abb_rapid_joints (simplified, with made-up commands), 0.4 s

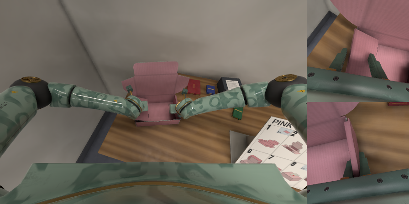R joints 74 29 -121 100 42 -66 120, 458 -135 828, 51 4 -86, 8 -100 0, 9. L joints 71 25 -109 108 53 -91 133, 439 85 883, 54 2 -84, 7 -100 2, 53. Torso joints 412. Base. Head 0 57. Camera 110 1 1435, 54 0 -84, 0 -100 0
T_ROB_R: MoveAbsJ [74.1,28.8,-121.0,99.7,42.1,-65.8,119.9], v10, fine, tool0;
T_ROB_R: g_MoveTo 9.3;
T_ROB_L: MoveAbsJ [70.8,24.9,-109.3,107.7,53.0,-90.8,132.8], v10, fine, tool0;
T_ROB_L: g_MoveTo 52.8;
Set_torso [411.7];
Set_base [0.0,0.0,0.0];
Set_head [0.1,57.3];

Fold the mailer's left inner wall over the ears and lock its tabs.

T_ROB_R: MoveAbsJ [72.7,28.6,-121.0,98.4,39.1,-65.5,121.1], v20, fine, tool0;
T_ROB_R: g_MoveTo 6.9;
T_ROB_L: MoveAbsJ [69.4,23.4,-110.9,104.2,50.0,-87.7,132.8], v50, fine, tool0;
T_ROB_L: g_MoveTo 42.5;
Set_base [0.0,0.1,0.0];
Set_head [0.2,57.3];
